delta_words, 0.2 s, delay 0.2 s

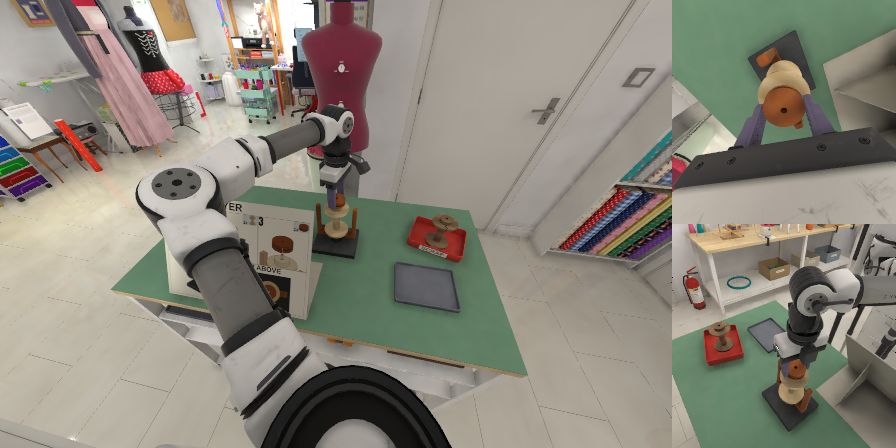R 1 413 541, 0 100 0, -41 0 -91, 52. Camera 611, 0 69 72, 100 0 0

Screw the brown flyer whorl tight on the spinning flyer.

R right 1 near 2 cw 56 close 9
